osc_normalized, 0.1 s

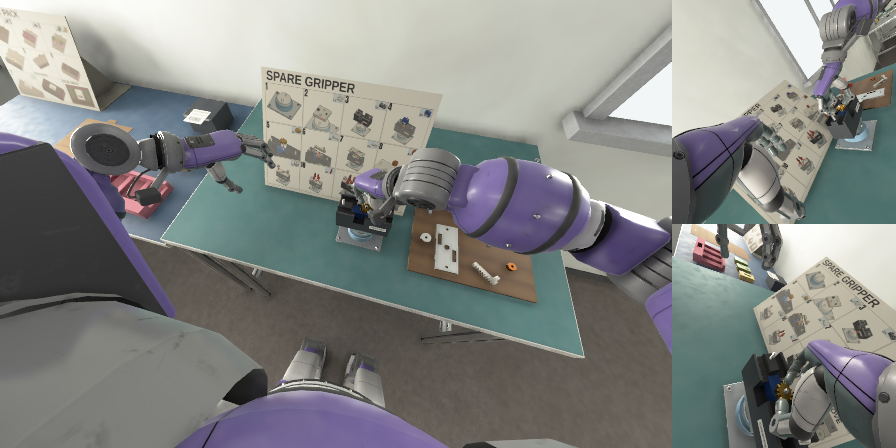R 381 22 955, -1 -3 -100, 71 70 -3, 13, tips 17 27 107, 18 64 108, 6 44 68, -10 41 60. L 355 274 1027, 26 -23 -94, -71 61 -35, 74, tips 15 -2 125, 21 -91 126, 4 -92 125, -13 -92 122. Base. Head 15 61. Camera 85 17 1403, 47 13 -87, 26 -97 0

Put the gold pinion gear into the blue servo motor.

[0.000, 0.000, 0.000, 0.000, 0.000, 0.000, 0.69, 0.000, -0.006, 0.000, -0.001, 0.007, 0.001, 0.000, 0.000, 0.000, 0.000, 0.000, 0.000, 0.000, 0.000, 0.000, 0.000, 0.000, 0.000, -0.54, 0.000, 0.000, 0.000, 0.000, 0.000, 0.000, 0.000, 0.000, 0.000, 0.000, 0.000, 0.000, 0.000, 0.000, 0.000, 0.000, 0.000]
